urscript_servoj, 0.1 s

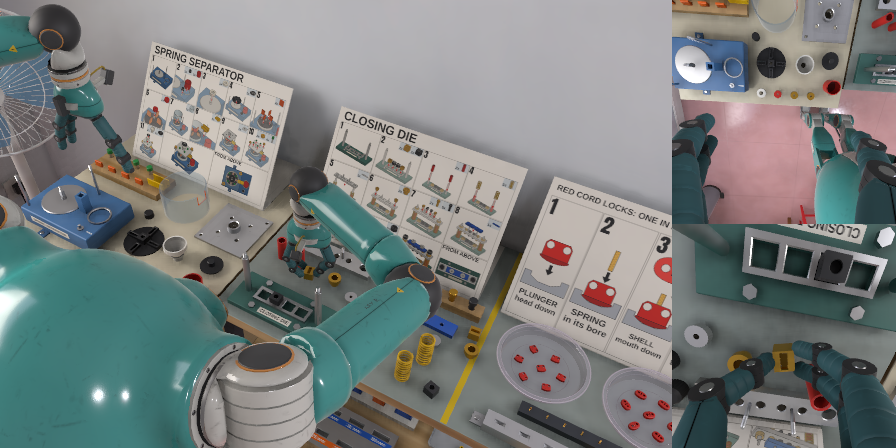R joints 76 29 -63 86 -110 92 145, 473 -28 847, 1 0 -100, -23 97 0, 15, tips 0 -17 145, 12 16 147, -12 16 147. L joints 96 102 -56 126 -60 101 -38, 309 320 1128, 0 0 -100, 0 -100 0, 126, tips 0 75 145, 12 -74 147, -12 -74 147. Torso joints 475. Base. Camera -233 -458 1794, 63 33 -70, 49 -87 3
servoj([1.3334, 0.5062, -1.1061, 1.4954, -1.9118, 1.6054, 2.5320]) # right
rq_move(224) # right
set_thumb([0.000, -0.017, 0.145]) # right
set_index([0.012, 0.016, 0.147]) # right
set_middle([-0.012, 0.016, 0.147]) # right
servoj([1.6698, 1.7715, -0.9780, 2.2041, -1.0544, 1.7556, -0.6597]) # left
rq_move(0) # left
set_thumb([0.000, 0.075, 0.145]) # left
set_index([0.012, -0.074, 0.147]) # left
set_middle([-0.012, -0.074, 0.147]) # left
set_torso([0.475])
set_base([0.000, 0.000, 0.0000])

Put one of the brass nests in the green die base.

servoj([1.3730, 0.5085, -1.1199, 1.5548, -1.8713, 1.6330, 2.3462]) # right
rq_move(254) # right
set_thumb([0.000, -0.005, 0.141]) # right
set_index([0.012, 0.007, 0.144]) # right
set_middle([-0.012, 0.007, 0.144]) # right
servoj([1.6690, 1.7715, -0.9785, 2.2039, -1.0550, 1.7552, -0.6603]) # left
set_base([0.000, 0.000, 0.0001])
